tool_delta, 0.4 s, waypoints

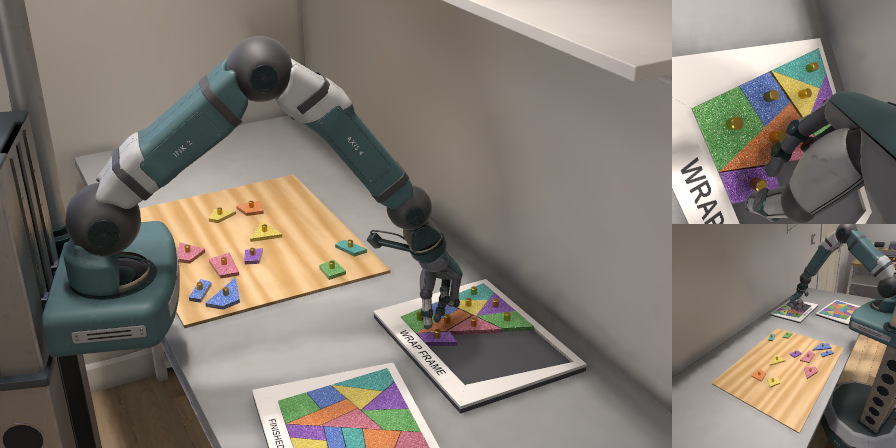R 152 938 1411, -4 92 -39, 68 31 66, 12, tips 19 14 125, 21 42 117, 5 40 64. Base. Camera 985, -2 46 89, 100 4 0

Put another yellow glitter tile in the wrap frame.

R635506455496503489501t500500500i500501501m500500500 B500500500
